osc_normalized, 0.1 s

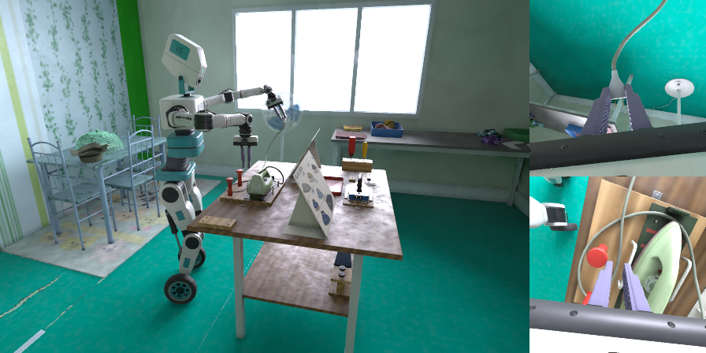R 417 -246 148, 1 1 -100, 99 -14 0, 19. L 682 568 290, 48 25 -84, -86 33 -39, 26. Base. Camera 479 -2008 679, 2 95 -32, 100 -2 0

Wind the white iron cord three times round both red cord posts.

[-0.030, -0.098, -0.017, 0.000, 0.000, 0.000, 0.71, 0.000, 0.000, 0.000, 0.000, 0.000, 0.000, 0.74, 0.000, 0.000, 0.000]
